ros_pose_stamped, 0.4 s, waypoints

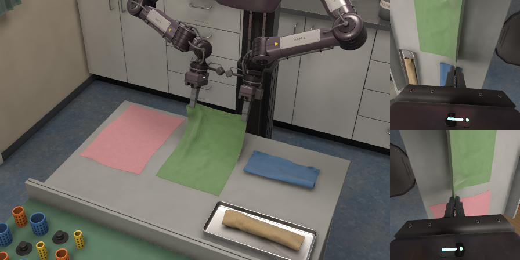R 377 -92 974, 42 0 -91, 91 0 42, 2. L 378 113 974, 42 0 -91, -91 0 -42, 2. Base. Camera 1770 570 2069, -71 -33 -62, -42 91 -1
right_pose: {position: {x: 0.3772, y: -0.0923, z: 0.9743}, orientation: {x: 0.691, y: 0.690, z: 0.152, w: 0.152}}
right_gripper: {position: 0.0019}
left_pose: {position: {x: 0.3784, y: 0.1128, z: 0.9741}, orientation: {x: -0.692, y: 0.689, z: -0.154, w: 0.151}}
left_gripper: {position: 0.0019}
base: {forward: 0.0000, left: 0.0000, turn_left: 0.000}

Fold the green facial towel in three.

right_pose: {position: {x: 0.3564, y: -0.0923, z: 0.9595}, orientation: {x: 0.695, y: 0.693, z: 0.135, w: 0.135}}
right_gripper: {position: 0.0002}
left_pose: {position: {x: 0.3575, y: 0.1124, z: 0.9596}, orientation: {x: -0.695, y: 0.694, z: -0.134, w: 0.134}}
left_gripper: {position: 0.0002}
base: {forward: 0.0000, left: -0.0001, turn_left: 0.000}
